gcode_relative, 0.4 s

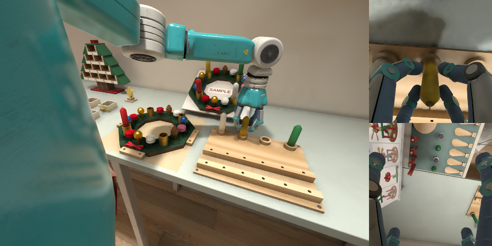R 521 -255 407, 0 0 -100, 0 100 0, 126, tips 0 -73 123, 72 0 123, 0 72 123, -72 0 123. L 524 326 51, -1 1 -100, 99 -10 -1, 31, tips 0 22 123, 22 0 123, 0 -22 123, -22 0 124. Base. Head 57 31. Camera 126 75 314, 47 72 -51, 83 -55 0

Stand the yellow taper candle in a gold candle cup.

T2 G91 G1 X-0.4 Y-0.4 Z0.0 A-0.2 B-0.2 C-1.4 S19.3
T2 M100 (thumb) 0.0 -5.1 1.0
T2 M100 (index) -6.1 0.0 0.0
T2 M100 (middle) 0.0 6.3 0.0
T2 M100 (ring) 6.1 0.0 0.0
